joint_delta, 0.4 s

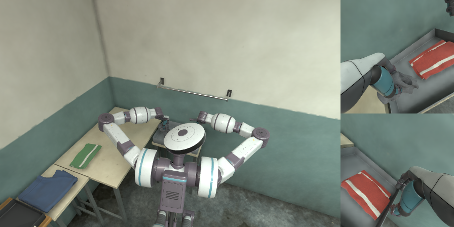R joints 137 47 -97 119 62 -77 75, 735 -111 929, -1 0 -100, 100 1 -1, 61, tips 22 17 154, 30 98 155, 6 99 155. L joints 144 57 -111 114 72 -59 51, 748 213 882, -8 2 -100, -97 22 8, 9, tips 19 -36 154, 30 -66 155, 5 -65 155. Torso joints 291. Base. Camera -632 -88 2093, 79 14 -59, 18 -98 1

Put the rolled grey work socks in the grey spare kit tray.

R501500501500501499499501t500500500i500501500m500500500 L482485484477482527505491t503483496i499510496m501506497 T499 B500500500
